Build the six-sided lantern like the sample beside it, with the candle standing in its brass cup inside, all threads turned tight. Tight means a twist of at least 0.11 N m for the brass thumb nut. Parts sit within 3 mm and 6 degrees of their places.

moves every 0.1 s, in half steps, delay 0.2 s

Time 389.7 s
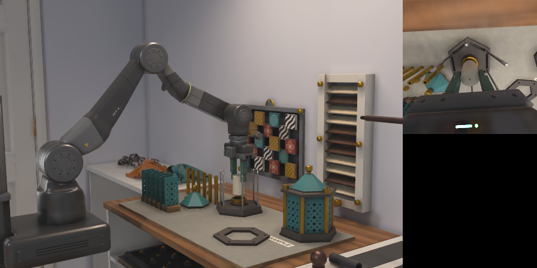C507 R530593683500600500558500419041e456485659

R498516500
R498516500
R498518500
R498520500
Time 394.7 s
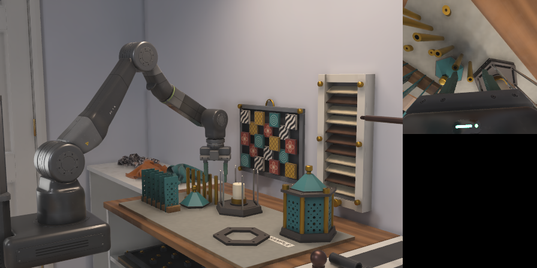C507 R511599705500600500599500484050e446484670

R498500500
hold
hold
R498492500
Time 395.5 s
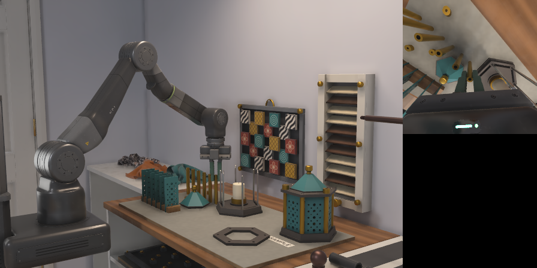C507 R511597705500600500599500484013e445483670

R505400497
R514398495
R525400491
R539408484
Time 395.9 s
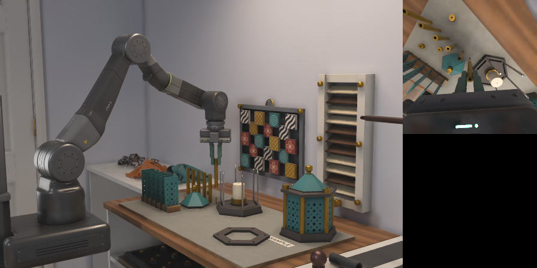C507 R511579705500600500599500484013e440477665

R556418478
R571438476
R585460470
R585482469
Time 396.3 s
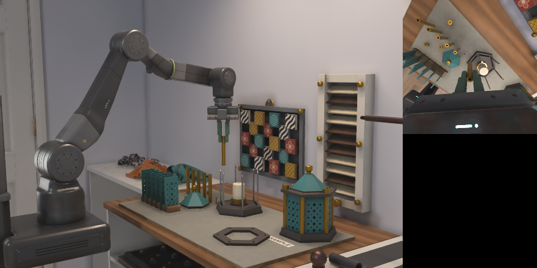C507 R520559702500600500599500484013e441475661

R579500471
R563514478
R542524485
R521526490
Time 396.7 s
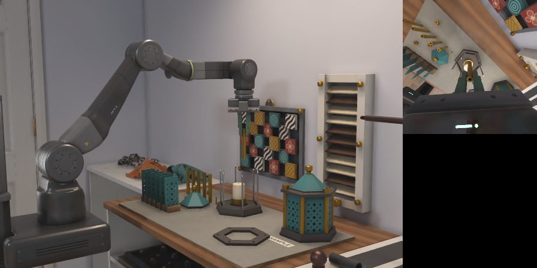C507 R538554696499600500599501484013e453484661

R507520496
R498512500
hold
hold
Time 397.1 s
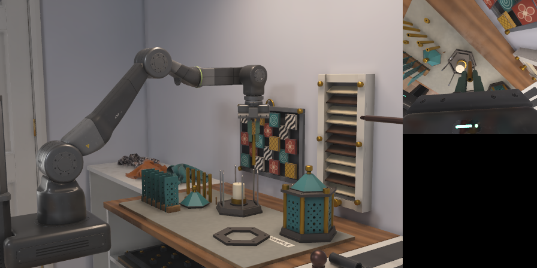C507 R545560693500600500599500484013e458489662

hold
R498506500
R498514500
R498518500
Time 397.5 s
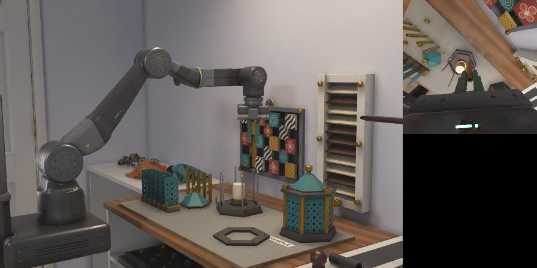C507 R545561694500600500599500484013e458489662

R498520500
R498532500
R496548499
R498564500
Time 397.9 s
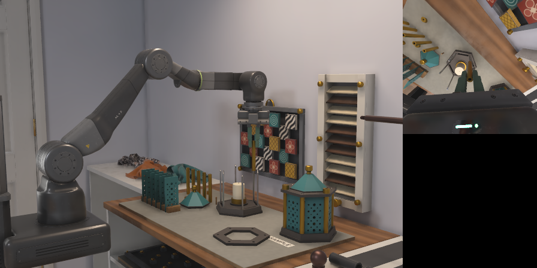C507 R545566694500600500599500484013e459490662

R498572500
R498572500
R498564500
R498552500
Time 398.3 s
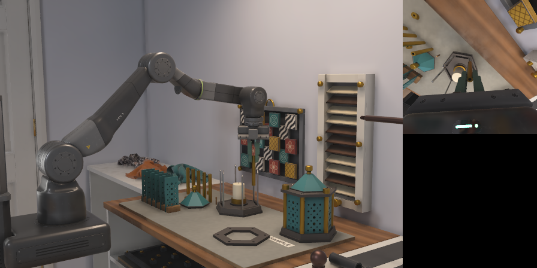C507 R545580694500600500599500484013e461493664

R498538500
R498526500
R498514500
R498504500
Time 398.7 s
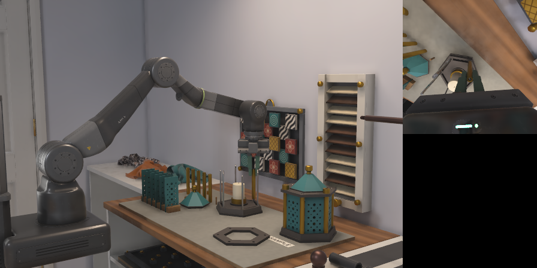C507 R545592694500600500599500484013e464497665

hold
hold
R498500500500500500517
hold
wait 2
